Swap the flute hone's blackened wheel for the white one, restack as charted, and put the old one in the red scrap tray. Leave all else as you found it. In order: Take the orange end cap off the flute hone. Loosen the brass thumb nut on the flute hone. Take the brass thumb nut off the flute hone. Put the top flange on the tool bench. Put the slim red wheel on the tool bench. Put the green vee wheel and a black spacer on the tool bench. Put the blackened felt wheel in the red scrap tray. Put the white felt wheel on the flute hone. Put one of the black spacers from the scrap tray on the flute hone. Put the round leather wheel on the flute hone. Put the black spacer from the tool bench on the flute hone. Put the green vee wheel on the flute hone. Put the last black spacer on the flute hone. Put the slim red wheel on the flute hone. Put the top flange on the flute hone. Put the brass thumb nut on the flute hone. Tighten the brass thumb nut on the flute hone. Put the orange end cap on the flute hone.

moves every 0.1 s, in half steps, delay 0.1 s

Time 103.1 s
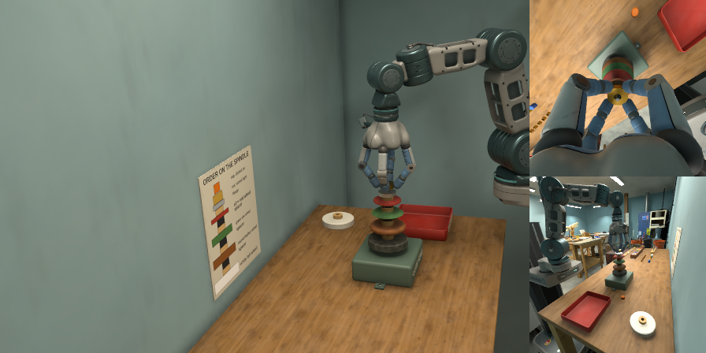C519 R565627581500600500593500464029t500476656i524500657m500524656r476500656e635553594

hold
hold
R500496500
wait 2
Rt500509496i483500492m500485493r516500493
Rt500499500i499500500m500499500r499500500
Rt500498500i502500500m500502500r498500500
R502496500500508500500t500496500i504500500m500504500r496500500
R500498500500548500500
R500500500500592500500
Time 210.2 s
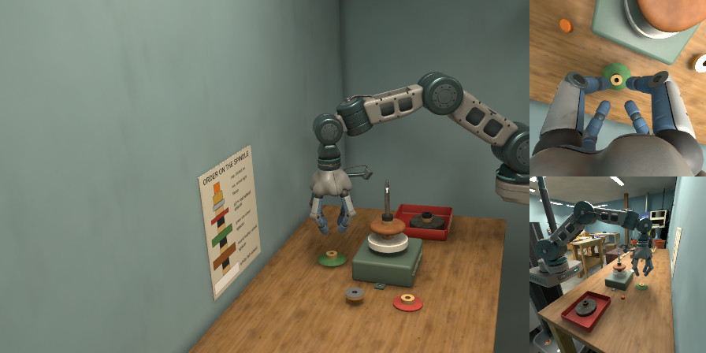C519 R531662598501600500425500433043t500469658i532500657m500531657r468500657e601579600

R498520500
hold
hold
hold
R502524500
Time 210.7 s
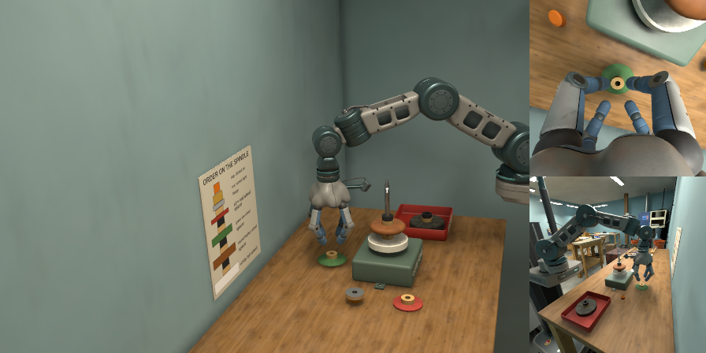C519 R530668598500600500425500434043t500469658i532500657m500531657r468500657e599581600

R502548500
R500558502
R500550500
R502530500
hold
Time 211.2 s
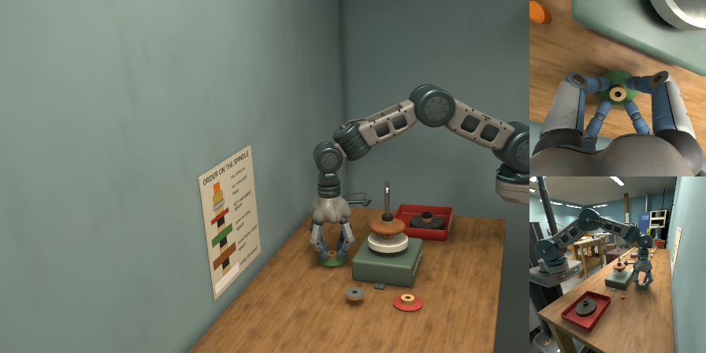C519 R530678598500600500425500434043t500469658i532500657m500531657r468500657e597585600

R500500500
hold
Rt500507500i495500500m500494500r506500500
Rt500513500i489500500m500488500r512500500
Rt500513500i489500500r512500500
Rt500498499i489500500m500503500r498500500
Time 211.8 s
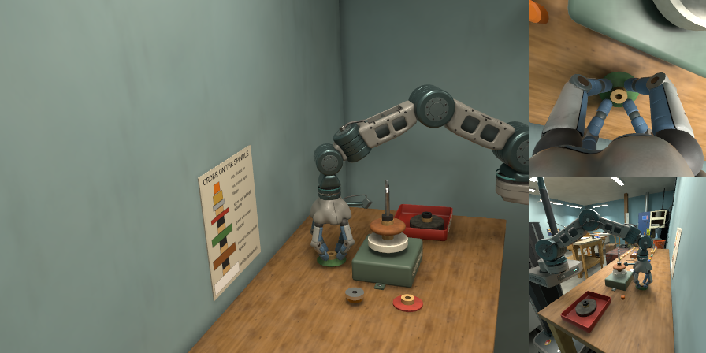C519 R530680598500600500425500434033t500475659i526500657m500527658r475500658e596586600

Rt500505496i497500498m500493496r504500497
Rt500504496i496500496m500492495r506500495
Rt500509497i494500495m500488495r511500495
Ri493500496m500489496r511500496
Rt500507498i492500497m500488496r511500496
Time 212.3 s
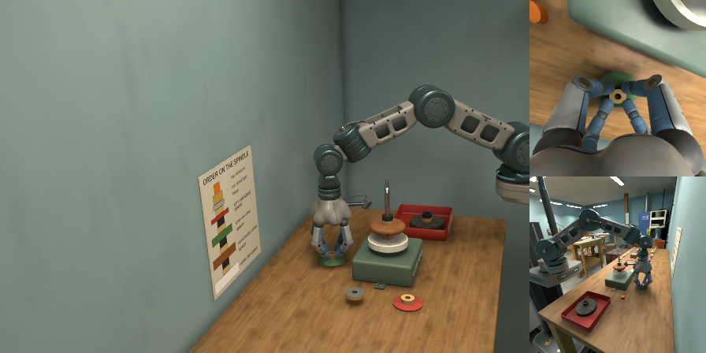C519 R530680598500600500425500434025t500479656i521500655m500524656r476500656e596586600

Rm500487495r512500495
Rt500507497i492500497r512500495
R500496500
R502474501e509492504
R505450503e518482506
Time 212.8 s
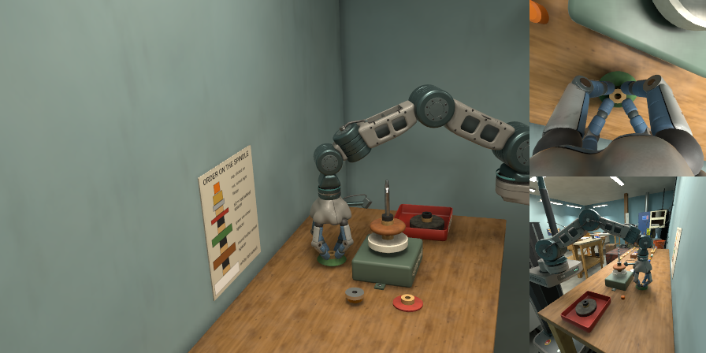C519 R530679598500600500425500434025t500480657i521500656m500523657r477500657e596585600

R512424505
R518408508t500508497i492500496m500486494r513500495
R527400510t500509496i490500495m500485493r514500494
R534400512t500510495i488500494m500483492r516500493
R538402512t500511495m501482491r517500492
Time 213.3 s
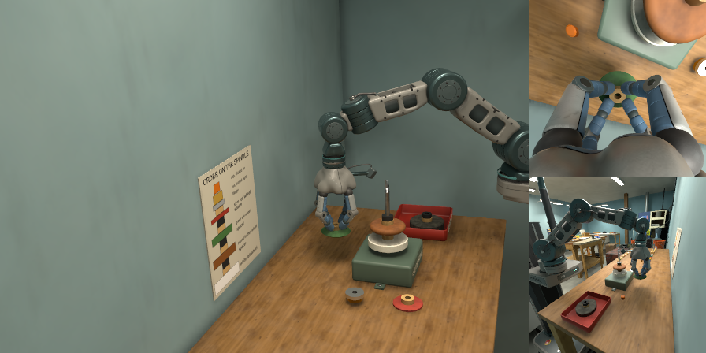C519 R535657600499600500425499434024t500480657i520500655m500523657r477500657e604576602

R541404509
R546406503i491500496m500487494
R549410500t500503499i495500498
R550414494t500494505i507500506m500507506r494500506
R533446492i506500506
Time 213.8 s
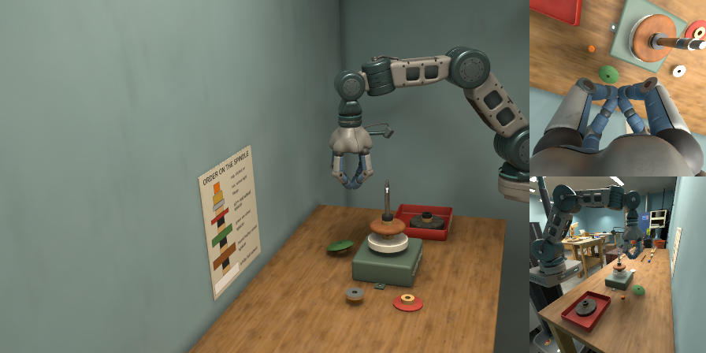C519 R547631601499600500425499434003t500489653i512500652m500511652r489500652e618564603

Rt500495504i505500505m500505505
Rt500502499i498500499m500499499r502500499
Rt500499500i500500501m500501501r500500501
hold
Rt500498501r498500501
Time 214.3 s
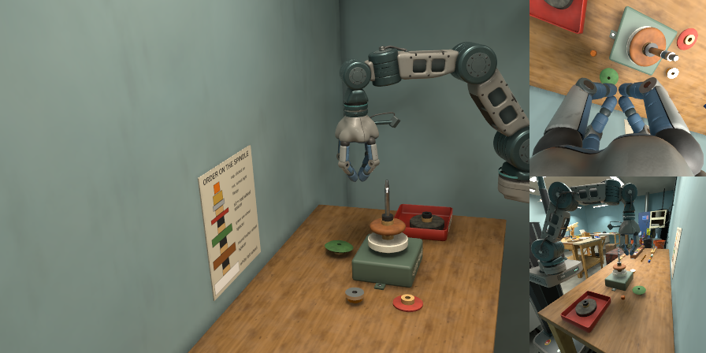C519 R550627600500600500425500434011t500485656i516500656m500515656r485500656e622561603

R500500500m500501501
hold
R500500500500502500500t500496500i504500500m500504500r496500500
R488498501500520500500t500485500i515500500m500515500r484500500
R472494503500542500500t500473500i527500500m500527500r473500500
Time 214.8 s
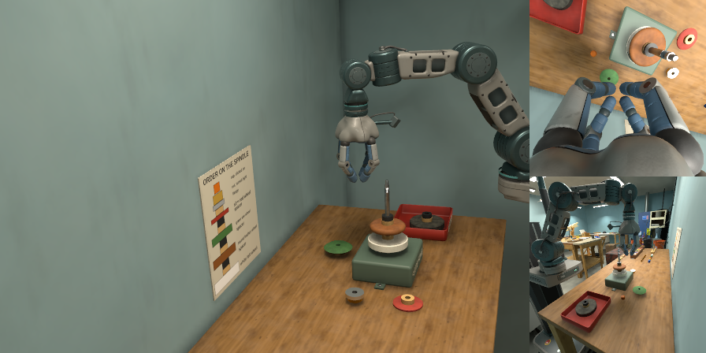C519 R550627600500600500424500435019t500481657i519500658m500519657r481500657e622561603

R462508503500560500500t500465500i536500500m500536500r464500500
R458526504500572500500t500462500i539500499m500540500r461500500
R460540505500576500500t500468500i535500499m500535500r465500500
R464546505500576502500m500523499
R470548503500576502500
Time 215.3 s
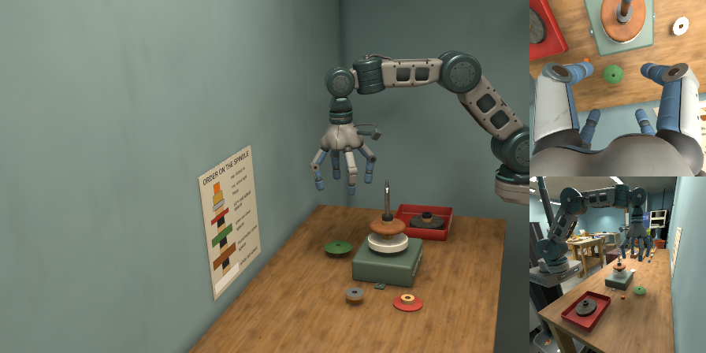C519 R539633602500600500400500490117t500431658i567500658m500567658r433500658e612566601

R472550503500578502500
R474552502500576500500
R476552504500576500500
R478552503500576502500
R480554503500576502500
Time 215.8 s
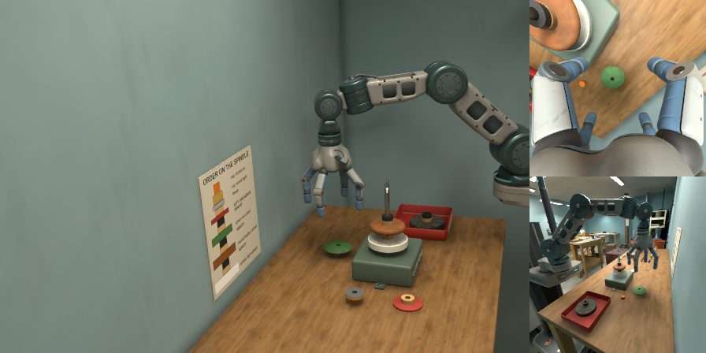C519 R532646602501600500419500558129t500426658i574500658m500574657r426500658e604571599

R482554502500576502500
R482554502499576502500e478524503
R484554502498576500500e478526503
R486556501500576500500e479526499
R490548500500566502500
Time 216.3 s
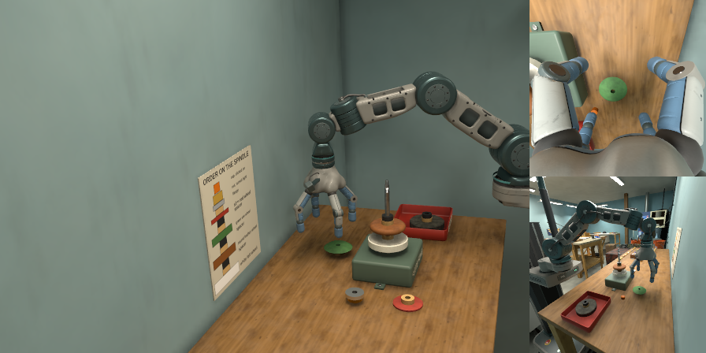C519 R528661603501600500477500597129t500426658i574500658m500574657r426500658e598577599

R494538499500552502500
R499522502500530500500
R498508500500512500500
hold
hold
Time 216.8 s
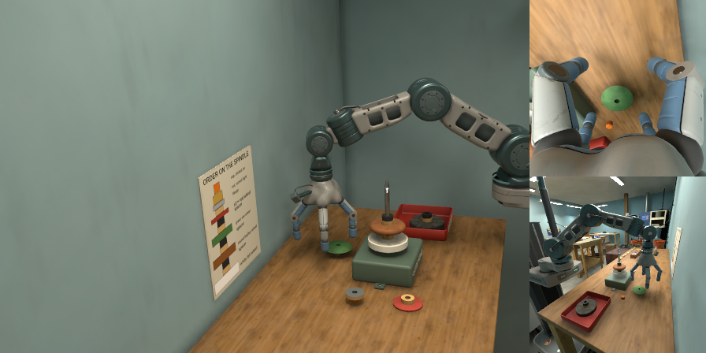C519 R526668603500600500510500600129t500426658i574500658m500574657r426500658e594581598

hold
hold
hold
R501518498
R501538496
R501548496
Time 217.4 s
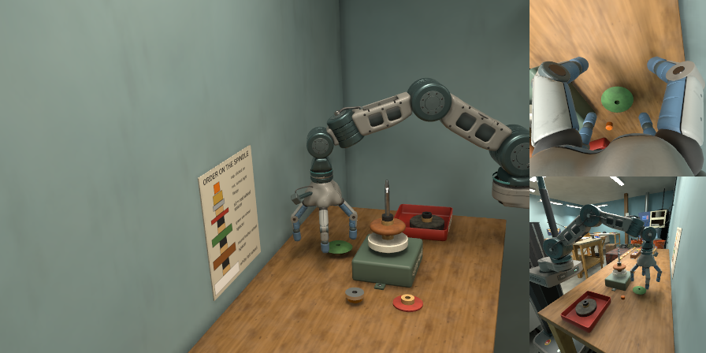C519 R526671603500600500509500600129t500426658i574500658m500574657r426500658e594581598

R501546498
R500540500
R500532500
R500518500
hold
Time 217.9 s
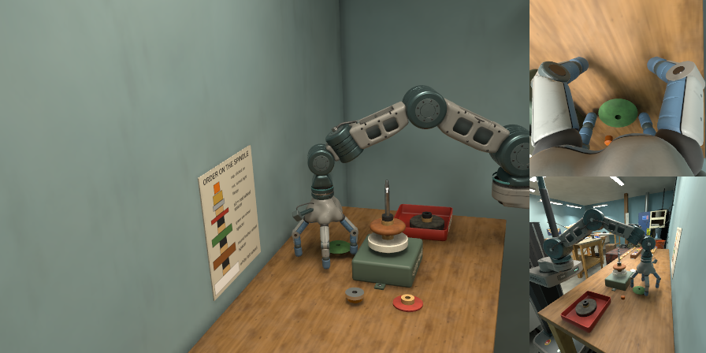C519 R526681602500600500509500600129t500426658i574500658m500574657r426500658e592585598

hold
hold
Rm500488501r512500501
hold
Rm500488501r512500501
Rm500488500r511500500
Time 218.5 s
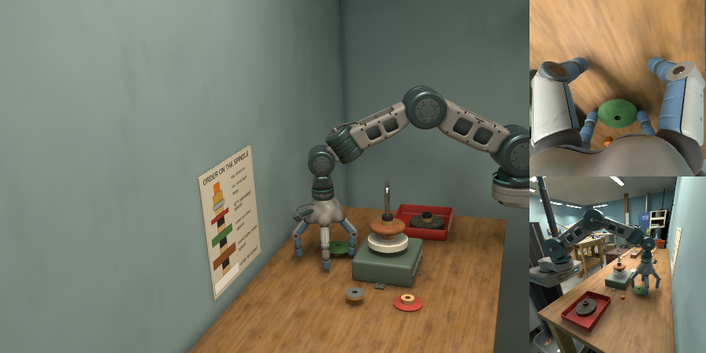C519 R526681602500600500509500600122t500426658i574500658m500567658r433500659e591586598

Rm500488500r512500500
hold
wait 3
R501482504
R500466510
R500456535499502502500
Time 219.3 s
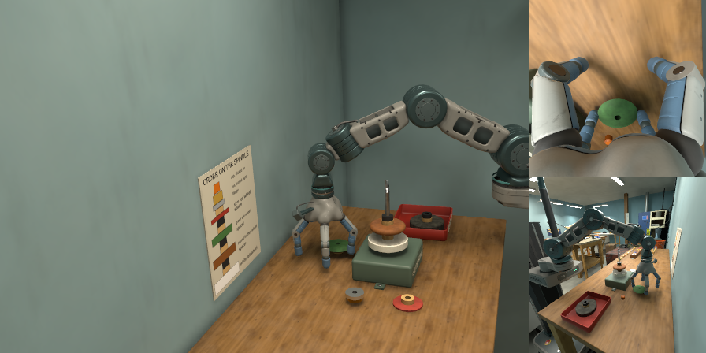C519 R526679603500600500509500600121t500426658i574500658m500566658r434500659e592585598

R498456562497502503500
R497472583497502505500
R498492587497502505500
R498510568497502503500
R499516546497502503500
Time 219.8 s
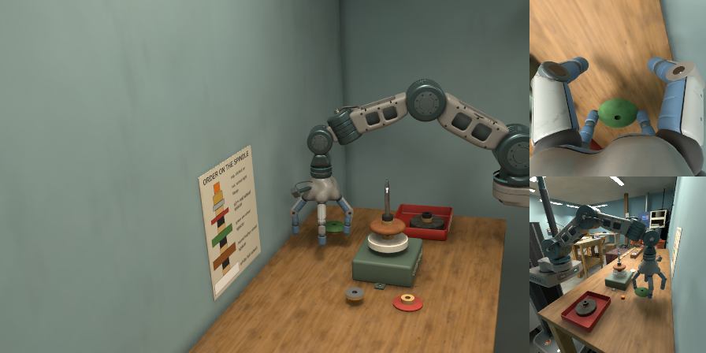C519 R526672621497600498511503599121t500426658i574500658m500566658r434500659e595583607

R499506523491500513500
R504494509483500523500
R508486508478502528500
R510486506476500530500
R509486504476500530500
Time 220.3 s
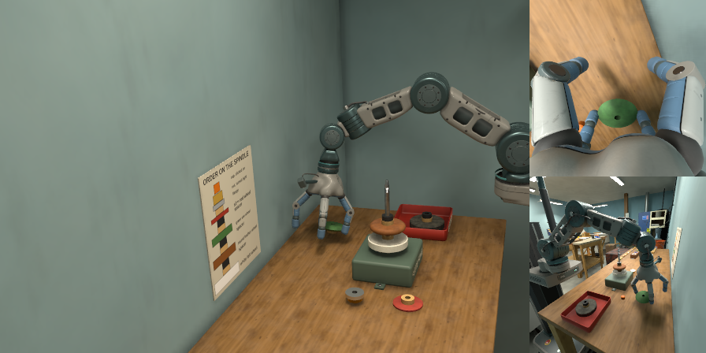C519 R526672625480597485510517598121t500426658i574500658m500566658r434500659e601581617

R510486506476500528500
R510488506476500528500
R510490506476500528500
R512490507476498528500
R512490507476498528500
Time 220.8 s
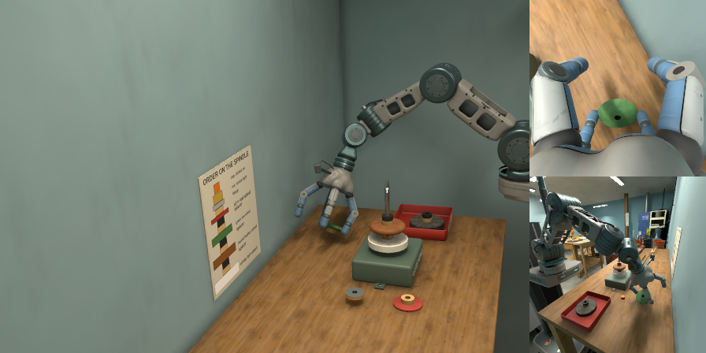C519 R528669626456583466503539592121t500426658i574500657m500566658r434500659e611577629

R513492509474500529500
R513494509476500528500
R513494509476500530500
R512496507476500530500
R513498509476500528500
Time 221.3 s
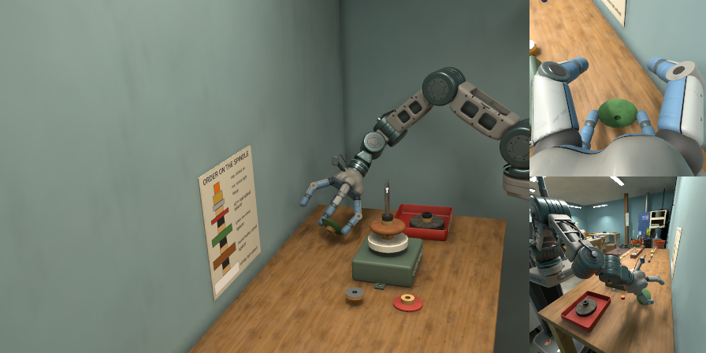C519 R530666628437560451489556582121t500426658i574500657m500566658r434500659e617582642

R513498511476500528500
R513498511476500528500
R513500509478500528500
R513502509478500528500
R511502510478500528500
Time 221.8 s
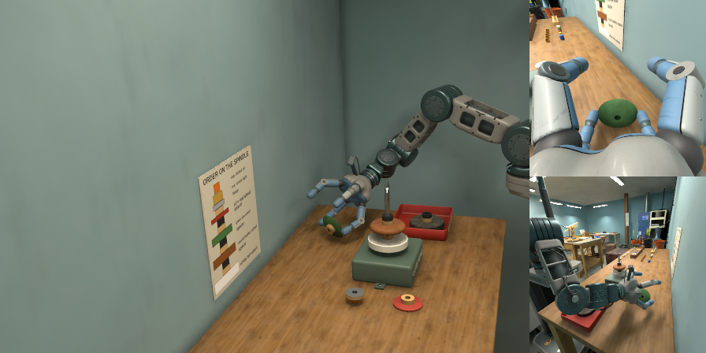C519 R533665631425530441473567569121t500426658i574500657m500566658r434500659e620597654

R505504503486500518500
R499506496
R501508496
R507508504
R511506512500500500500
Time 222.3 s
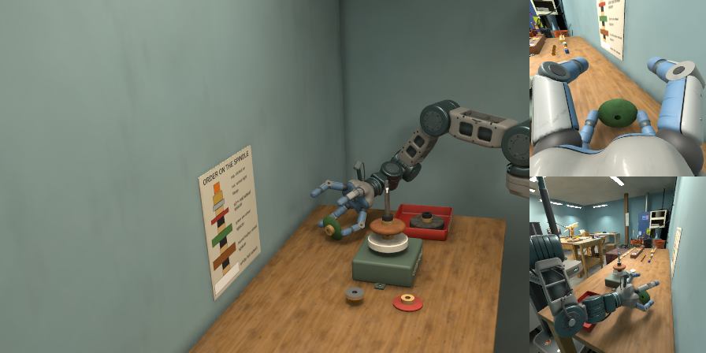C519 R534666631422517439466570563121t500426658i574500657m500566658r434500659e621609658

R513506513
R515504513
R515504513
R515502513
R513500511
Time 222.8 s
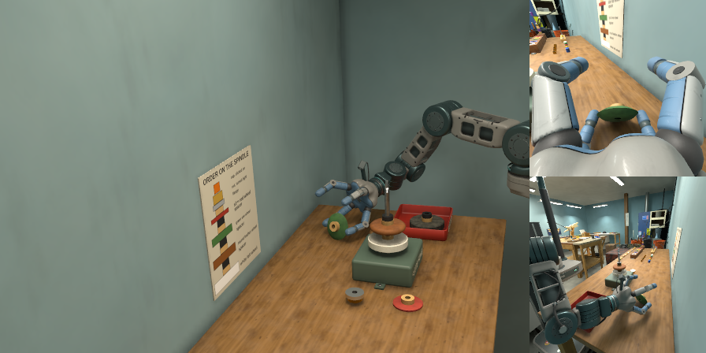C519 R538667634422517439466570563121t500426658i574500657m500566658r435500659e624610660

R510500506
R505500503
R505504505
R510506508
R513510509501500498500
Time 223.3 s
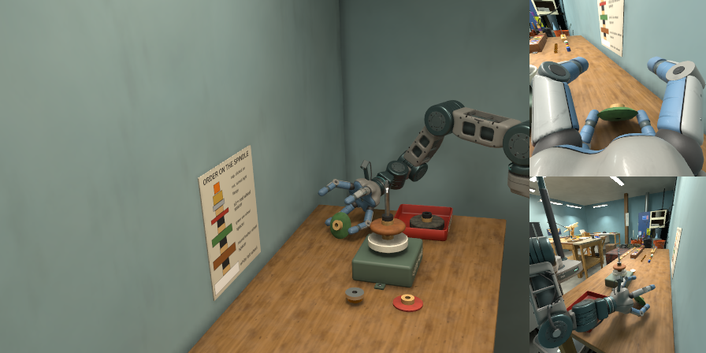C519 R540667636423517439466570563121t500426658i574500657m500566658r435500659e625610662

R510510508503500495500
R508510506506500492500m500496500
R505508503508500490500
hold
hold
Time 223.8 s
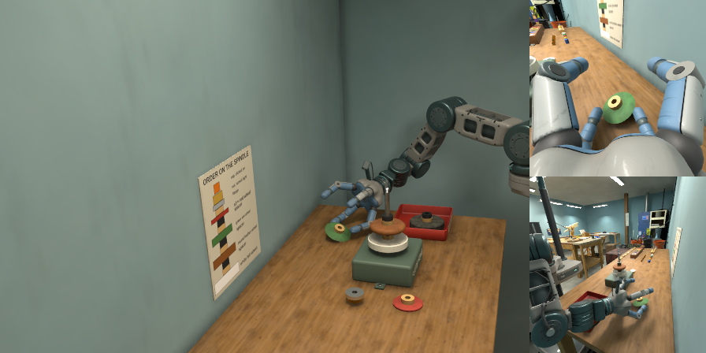C519 R543670638424524440470569566110t500426658i574500657m500555658r444500659e627607663

hold
hold
hold
Rm500503499r497500499
Rm500512500r488500500
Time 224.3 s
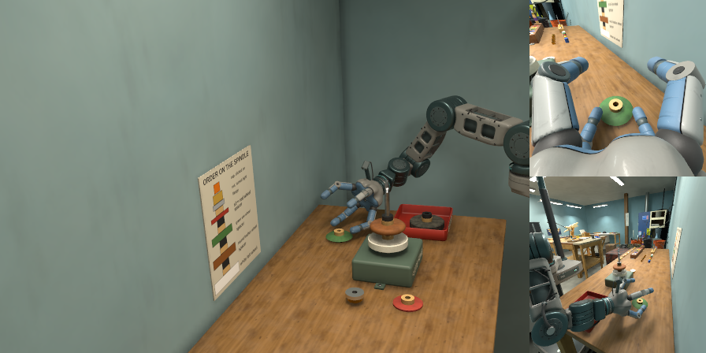C519 R543670638424524440470569566109t500426658i574500657m500554658r444500659e627607662

Rm500512500r488500500
Rm500512499r488500499
Rm500511499r488500499
Rm500509499r490500499
hold
